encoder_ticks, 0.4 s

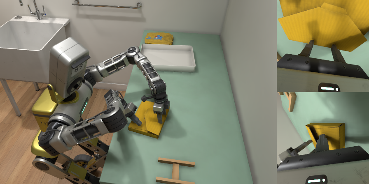R joints 117 -7 -104 113 73 -94 42, 375 52 841, 71 -15 -69, -68 15 -72, 0. L joints 112 29 -106 92 -77 80 -132, 494 108 850, 14 -3 -99, 21 98 0, 60. Torso joints 222. Base. Camera 506 -746 1777, -12 74 -66, 99 16 -1
3374,1966,861,3339,2877,974,2528,0,3324,2382,846,3092,1171,2954,545,60,222,0,0,2048

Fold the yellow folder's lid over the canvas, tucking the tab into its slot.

3365,1967,856,3336,2882,984,2522,0,3312,2370,847,3060,1169,2949,526,60,221,0,0,2048
